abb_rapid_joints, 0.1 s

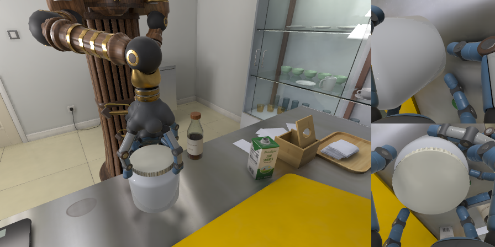R joints 19 89 -99 48 -85 83 101, 902 -194 157, 0 0 -100, -30 96 0, 150, tips 0 -88 179, 85 -2 178, 3 81 178, -87 1 178. L joints -53 33 33 80 -17 -62 43, 838 -174 39, 67 -25 -70, -71 -49 -51, 139, tips 0 45 178, 111 5 177, -2 -114 175, -44 0 179. Torso joints 378. Camera 1351 -370 508, -75 48 -46, 54 84 -1
T_ROB_R: MoveAbsJ [19.2,89.2,-99.1,47.9,-84.8,82.6,101.2], vmax, fine, tool0;
T_ROB_R: g_MoveTo 150.2;
T_ROB_R: Set_thumb [0.0,-88.4,178.6];
T_ROB_R: Set_index [85.5,-2.5,178.4];
T_ROB_R: Set_middle [2.7,81.4,178.2];
T_ROB_R: Set_ring [-86.7,0.7,178.2];
T_ROB_L: MoveAbsJ [-53.0,32.9,33.4,80.4,-16.7,-61.6,42.7], vmax, fine, tool0;
T_ROB_L: g_MoveTo 139.3;
T_ROB_L: Set_thumb [0.0,45.0,177.6];
T_ROB_L: Set_index [110.6,5.0,176.5];
T_ROB_L: Set_middle [-2.3,-113.9,174.7];
T_ROB_L: Set_ring [-44.5,0.0,178.9];
Set_torso [378.4];

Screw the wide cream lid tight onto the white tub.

T_ROB_R: MoveAbsJ [19.4,90.0,-98.8,48.3,-84.4,83.4,101.4], vmax, fine, tool0;
T_ROB_R: g_MoveTo 153.8;
T_ROB_R: Set_thumb [0.0,-86.3,178.6];
T_ROB_R: Set_index [85.9,-0.8,178.4];
T_ROB_R: Set_middle [-0.3,87.4,178.2];
T_ROB_R: Set_ring [-87.2,0.6,178.1];
T_ROB_L: MoveAbsJ [-53.0,32.9,33.3,80.3,-16.8,-61.7,42.7], vmax, fine, tool0;
T_ROB_L: g_MoveTo 125.0;
T_ROB_L: Set_thumb [0.0,47.0,178.6];
T_ROB_L: Set_index [102.6,-1.0,179.5];
T_ROB_L: Set_middle [2.7,-105.9,177.7];
T_ROB_L: Set_ring [-44.3,0.0,179.0];
